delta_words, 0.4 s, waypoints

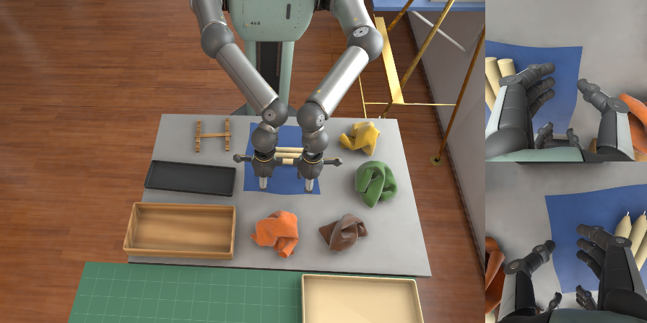R 32 1052 603, 0 100 1, 6 -1 100, 32, tips 0 -26 145, 23 24 147, 0 24 147, -23 23 147. L 177 1049 590, 1 100 -1, -6 -1 -100, 33, tips 0 26 144, 23 -25 146, 0 -25 146, -23 -25 146. Base. Camera 1870, -3 84 54, 100 4 0

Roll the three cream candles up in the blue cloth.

R down 19 away 4 tipaway 3 close 1t500501500i500500500m500500500r500499500 L left 1 down 18 away 9 tipaway 3 close 1t500500500i500500500m500500500r500500500
